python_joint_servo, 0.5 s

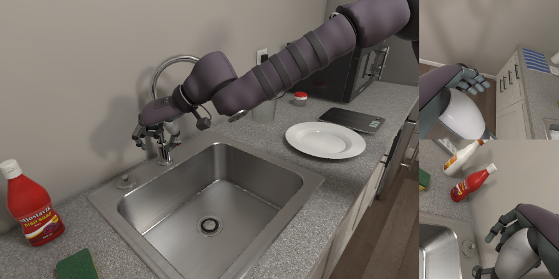R joints 57 16 6 89 -68 12 35, 437 -833 1081, -3 -38 -92, 77 -60 22, 26, tips 15 13 139, 15 72 141, 7 35 80, -9 32 70, -22 32 63. L joints -34 -6 0 98 -7 55 70, 490 30 1351, -3 -79 -61, -90 -24 36, 114, tips 15 24 137, 21 -109 141, 4 -109 141, -13 -110 136, -28 -111 118. Torso joints 527. Camera 721 -345 1406, -61 -62 -50, -69 72 -6
right.servo_j([0.995, 0.283, 0.112, 1.554, -1.188, 0.216, 0.619])
right.gripper.move(0.026)
right.move_thumb(0.015, 0.013, 0.139)
right.move_index(0.015, 0.072, 0.141)
right.move_middle(0.007, 0.035, 0.080)
right.move_ring(-0.009, 0.032, 0.070)
right.move_little(-0.022, 0.032, 0.063)
left.servo_j([-0.587, -0.101, 0.005, 1.705, -0.128, 0.952, 1.230])
left.gripper.move(0.114)
left.move_thumb(0.015, 0.024, 0.137)
left.move_index(0.021, -0.109, 0.141)
left.move_middle(0.004, -0.109, 0.141)
left.move_ring(-0.013, -0.110, 0.136)
left.move_little(-0.028, -0.111, 0.118)
torso.move(0.527)

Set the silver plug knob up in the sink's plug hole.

right.servo_j([0.959, 0.607, 0.009, 1.223, -1.423, 0.145, 0.506])
right.move_thumb(0.015, 0.012, 0.139)
right.move_little(-0.022, 0.032, 0.062)
left.servo_j([-0.587, -0.101, 0.005, 1.704, -0.127, 0.953, 1.229])
